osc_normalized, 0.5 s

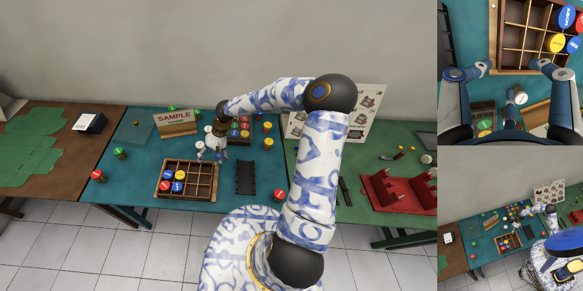R 428 226 114, -19 23 -95, 39 91 14, 70, tips 0 -43 147, 38 22 147, -37 22 146. Base. Camera 12 157 795, 58 5 -81, 8 -100 0

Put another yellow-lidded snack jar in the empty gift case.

[0.351, -0.658, 0.007, 0.001, -0.001, -0.152, 0.00, 0.000, 0.000, 0.000, 0.000, 0.000, 0.000, 0.000, 0.000, 0.000, 0.000, 0.000, 0.000]
